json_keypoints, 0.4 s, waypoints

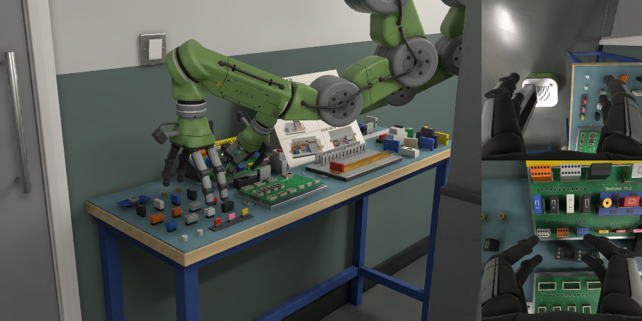R 542 141 69, 57 -1 -82, -1 -100 0, 69, tips 18 -43 146, 18 42 146, -18 42 146, -18 -42 146. L 279 518 163, 0 0 -100, 100 -4 0, 126, tips 18 74 147, 18 -74 147, -18 -74 147, -18 74 147. Base. Camera -558 1181 545, 69 -66 -29, -69 -72 -1
{"right": {"points": [473.6, 141.6, 167.3, 542.5, 185.2, 68.7, 541.7, 96.5, 68.8], "thumb": [18.4, -42.7, 146.4], "index": [18.4, 41.9, 146.4], "middle": [-18.4, 41.9, 146.4], "ring": [-18.4, -41.9, 146.4]}, "left": {"points": [279.0, 518.2, 283.3, 352.2, 515.0, 163.5, 206.2, 521.5, 163.2], "thumb": [18.4, 74.0, 146.6], "index": [18.4, -74.1, 146.5], "middle": [-18.4, -74.1, 146.5], "ring": [-18.4, 74.1, 146.5]}, "base": [0.0, 0.0, 0.000]}

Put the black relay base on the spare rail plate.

{"right": {"points": [469.7, 130.1, 171.8, 543.5, 168.7, 74.6, 536.4, 79.9, 74.8], "thumb": [18.4, -42.6, 146.4], "index": [18.4, 42.2, 146.4], "middle": [-18.4, 42.2, 146.4], "ring": [-18.4, -42.2, 146.4]}}
